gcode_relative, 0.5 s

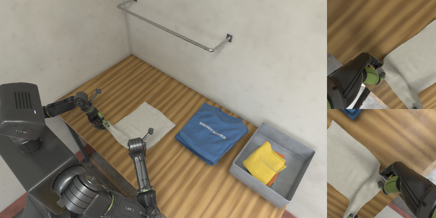R 382 -53 875, 12 83 -55, 16 -56 -81, 0, tips 14 42 122, 21 57 124, 3 58 125, -13 54 122, -28 55 110. L 380 165 872, 11 -82 -56, -15 -57 81, 0, tips 15 -43 123, 22 -57 125, 5 -56 125, -13 -52 121, -28 -53 109. Base. Camera 26 -589 1924, 48 43 -76, 67 -75 0

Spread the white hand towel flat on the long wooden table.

T1 G91 G1 X-26.9 Y0.0 Z-26.8 A-0.3 B1.8 C-0.1 S0.0
T2 G91 G1 X-27.4 Y0.2 Z-24.4 A0.1 B1.8 C0.0 S0.0
